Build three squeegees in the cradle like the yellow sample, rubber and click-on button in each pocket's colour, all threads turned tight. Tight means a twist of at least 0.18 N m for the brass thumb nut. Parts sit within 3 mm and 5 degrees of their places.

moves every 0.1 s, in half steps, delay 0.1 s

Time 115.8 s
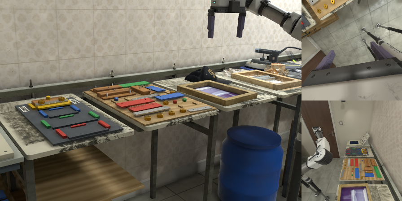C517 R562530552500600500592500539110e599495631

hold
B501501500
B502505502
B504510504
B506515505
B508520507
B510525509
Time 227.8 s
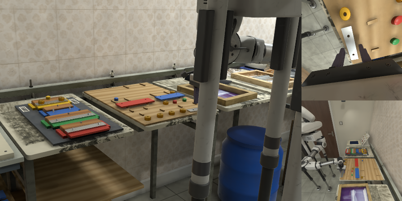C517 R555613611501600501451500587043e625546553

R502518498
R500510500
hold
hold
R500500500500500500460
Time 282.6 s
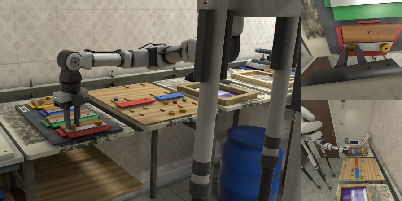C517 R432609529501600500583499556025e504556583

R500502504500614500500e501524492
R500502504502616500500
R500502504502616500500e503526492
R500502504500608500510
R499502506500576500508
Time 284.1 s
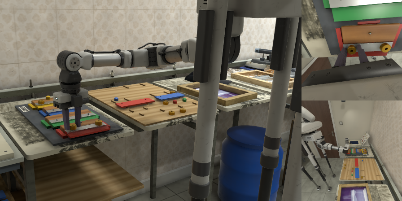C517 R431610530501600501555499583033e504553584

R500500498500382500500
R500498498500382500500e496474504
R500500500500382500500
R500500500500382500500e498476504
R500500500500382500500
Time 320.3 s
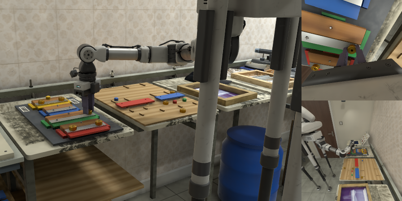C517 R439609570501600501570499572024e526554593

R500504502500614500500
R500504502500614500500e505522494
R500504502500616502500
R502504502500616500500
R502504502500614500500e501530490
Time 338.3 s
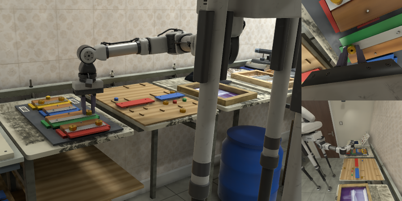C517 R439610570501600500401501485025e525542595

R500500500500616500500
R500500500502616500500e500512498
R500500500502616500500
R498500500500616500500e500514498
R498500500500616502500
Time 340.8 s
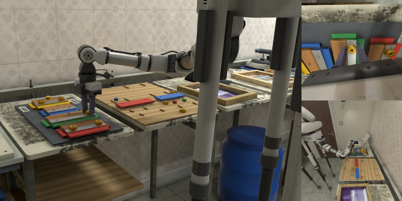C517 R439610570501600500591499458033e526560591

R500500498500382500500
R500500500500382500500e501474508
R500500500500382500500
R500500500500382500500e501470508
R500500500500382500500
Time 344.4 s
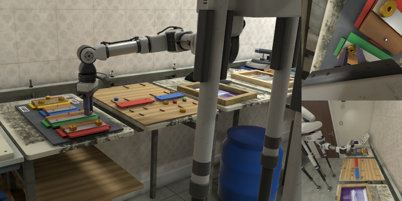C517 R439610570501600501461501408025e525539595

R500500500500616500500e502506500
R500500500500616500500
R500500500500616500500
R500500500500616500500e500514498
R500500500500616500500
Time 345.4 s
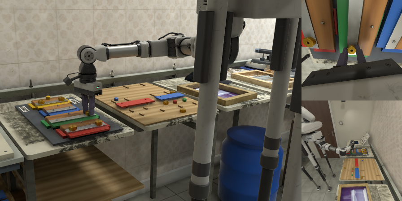C517 R439611569501600500435500576025e526546595

R500500502500616500500
R500500500500616500500
R500500500500616500500e498520496
R500500500500616500500
R500500500500616500500e500518496
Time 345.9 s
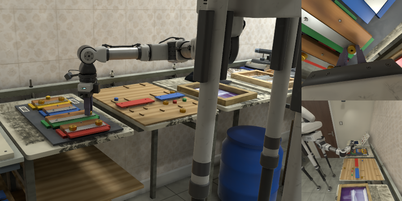C517 R439611570501600500531500595025e526550594

R500500500500616500500
R500500500500616500500e500518496
R500500500500616500500
R500500500500616500500e499520494
R500500500500616500500
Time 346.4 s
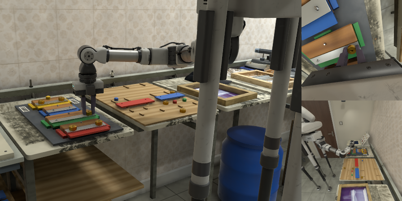C517 R439611569501600500597499524025e526555593

R500500502500618500500e499524492
R500500500500464500500
hold
hold
hold
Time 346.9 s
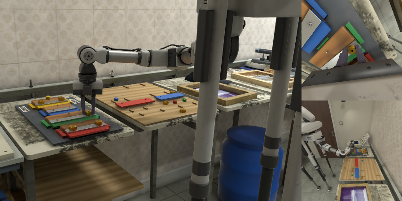C517 R439611569501600501598499520025e526556592

hold
R500500500500516500500
R500500500500532500500
R500500500500534500500e500502500
R500500500500526500500
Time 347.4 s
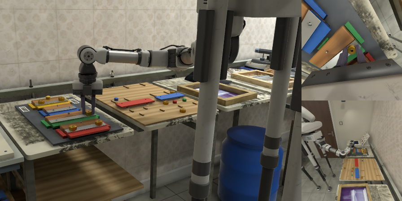C517 R439611569501600501600499504025e526557592

R500500500500516500500
hold
hold
R500500500500502500510
R500500500500502500508
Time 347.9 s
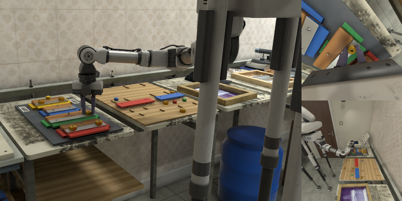C517 R439611569501600501600499500025e526557592

hold
hold
hold
hold
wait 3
R500480500
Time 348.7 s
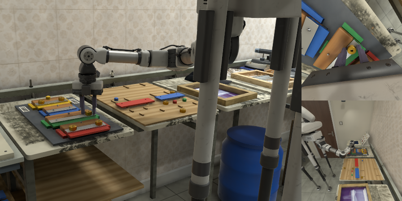C517 R439611569501600501600499499033e526557592

R504460502500498500506
R517448512500492500500
R535454526500484500500
R557464545500474500500e564476519
R576478555500464500500e583482517
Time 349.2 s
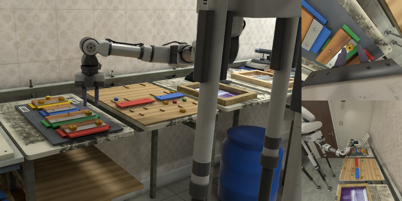C517 R443601573500600501600500506039e533552595

R586490562500460500500e595488513
R585498564500460500500e594492506
R585502564500460498500e592490502
R585502564500460498500
R585500564500460498500
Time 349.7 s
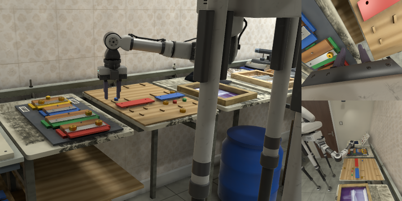C517 R465599589500600500592500540039e557550596

R585500564500460500500
R585500564500458500500e580488485
R585500564500458498500e578484483
R585500564500460498500e573484480
R586500562500460498500e569488478
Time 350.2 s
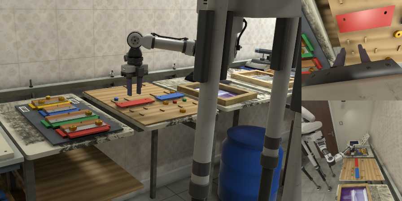C517 R487599605501600500572500570039e578547592

R585500564500460500500e565488475
R583500564500460500500e561486475
R583504564500460498500
R582512561500460498500
R570524554500466500500
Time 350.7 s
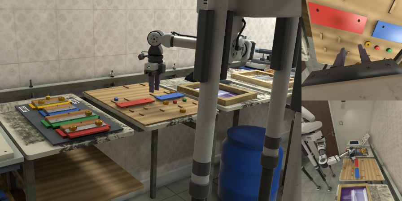C517 R508600621501600500543500590039e593545586

R556536542502472500500
R534536524502484498500
R515528510500492498500e507506495
R504516502500498500500e500500500
R500508502
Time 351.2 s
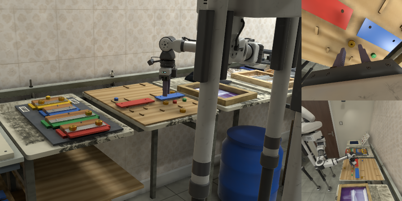C517 R518607628501600500527500596039e597547583

hold
hold
hold
R500506498500494500500
R500514498500488500500
R498522498500484500500
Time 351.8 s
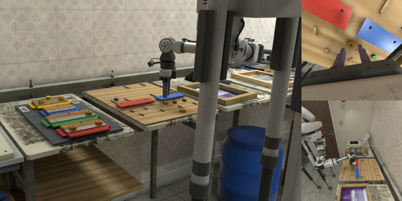C517 R518608628501600500525500597039e597548583

R498524500500484500500
R498524500500488500500
R500522500
R500520500502498500500
R500516500
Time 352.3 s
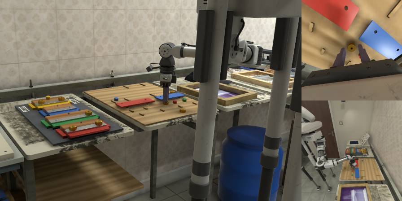C517 R518614628501600500515500599039e596551582

R500510500
hold
hold
R500500500500500500461
hold
hold
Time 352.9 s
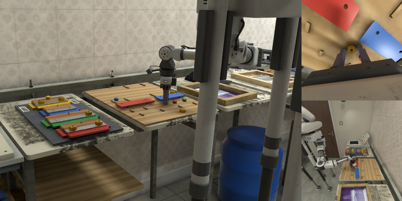C517 R518616628501600501515499599038e596551582

hold
hold
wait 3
R500480500
R498458498
R489436491500494500500e497464510
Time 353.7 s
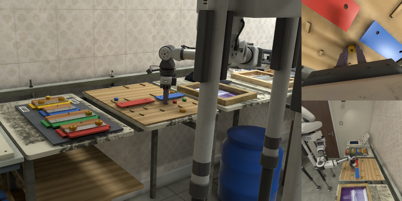C517 R518614628501600501515499599025e596550582

R476430479498488500500e492460513
R452438464500478500500e478468520
R433456450500470500500e465478524
R420478441500464500500
R416492438498462500500
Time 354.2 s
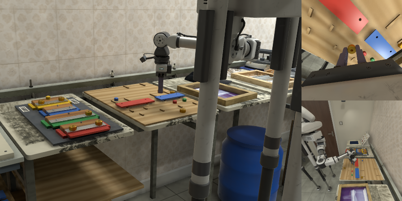C517 R507599620501600501498499600025e590543587

R415498436498460500500
R413500434500460500500e437500527
R415500434500460500500e433492527
R415500434500462500500
R415500436498462500500
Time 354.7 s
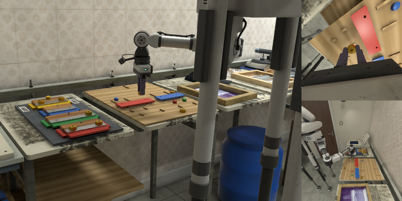C517 R485599604501600501463500593025e573542594

R413500436498460502500
R415500436500460502500e414498515
R415498436500460500500e408492512
R415498436500462500500e407492508
R413500436500462500500
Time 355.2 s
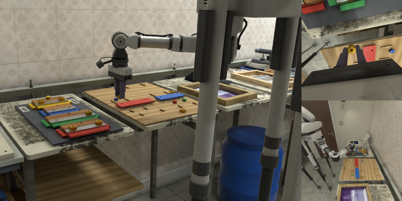C517 R463599587501600500434501575025e551542598

R415500436500460502500
R415500436500460502500
R415498436500462500500e401494485
R413498434500462500500e403488481
R413500434500460500500
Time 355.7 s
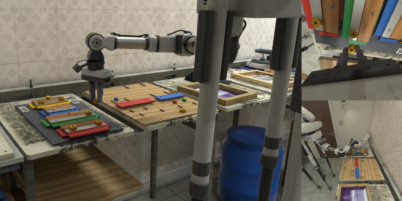C517 R441599571501600500412501548025e526541595

R415500436500460502500
R415500436498462502500
R416502438500462500500e410496458
R426508443500466500500e422492459
R439512453500472502500
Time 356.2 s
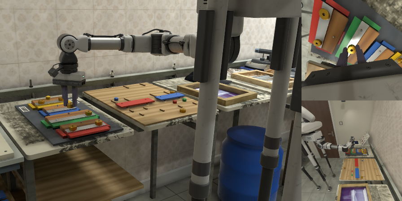C517 R420599555502600500401502515025e502540586

R461516469500482502500
R478516483500490500500
R491510495500496500500
R496504498
hold
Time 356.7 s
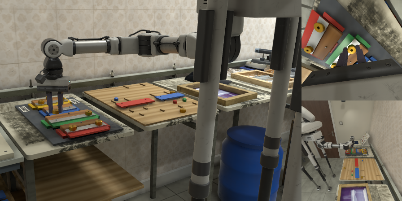C517 R412603549501600500400501503025e496542582

hold
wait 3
R499514508
R498528514
R498530514
R499522508
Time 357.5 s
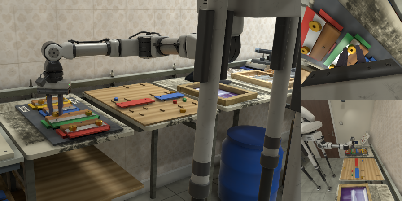C517 R412607551501600500400501503025e497544582

R500516504
R500514500
hold
hold
R500504500500544500500e500502500
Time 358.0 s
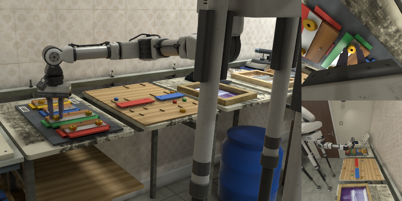C517 R412609551501600500400501503025e497545581

R500504500500588500500
R500504500500612500500e504510500
R500504500500614500500
R500504500500614500500
R498504502500614500500e502514498
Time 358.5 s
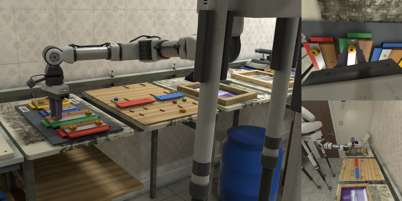C517 R412609551501600500446500584024e497548581

R498504502500614500500
R498504502502614500500
R498504502500614500500e498514496
R498504502500614500500
R498504504500614500500e500516496
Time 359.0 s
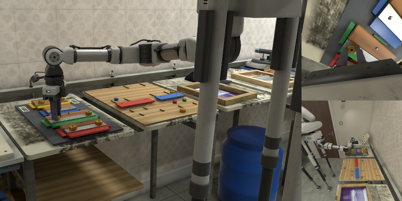C517 R412609551501600500541499591024e497551581

R498504504500614500500
R500504504500616500500e500516496
R500504504502616500500
R500504504502614500500
R499504506500614500500e499520494
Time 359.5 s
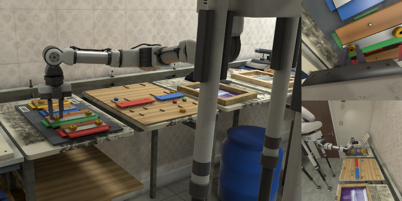C517 R412609551501600500597499526024e498556579

R499504506500614500500
R499504506500614500500e501518494
R499502506500616500500
R501504506500610500510e501522492
R501504506500576498509
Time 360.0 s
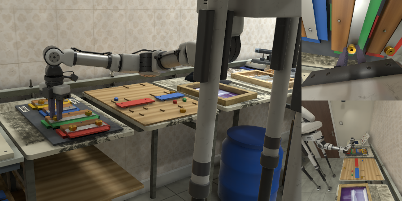C517 R412609551500600500575500434024e498561577

hold
R500502504500468500500
R500500500502416500500e499480508
R500498498502388500500
R500498500500384500500e499472510
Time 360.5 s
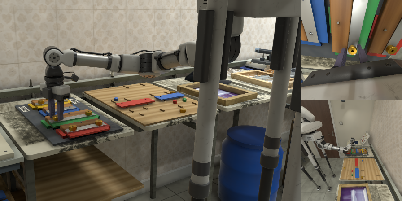C517 R412610551501600501596500472033e498559578

R500500500498382500500
R500500500500382500500e499476508
R500500498500382500500
R500498500500382500500e497478506
R500500500500382500500
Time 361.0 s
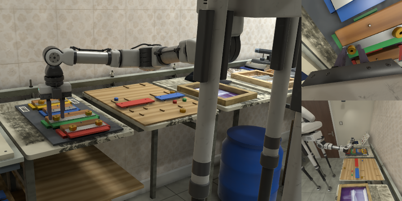C517 R412610551501600500580499560033e498554580

R500500500500382500500e501480506
R500502498500382500500
R500500500500382500500
R500500498500382500500e500482504
R500500500500382500500
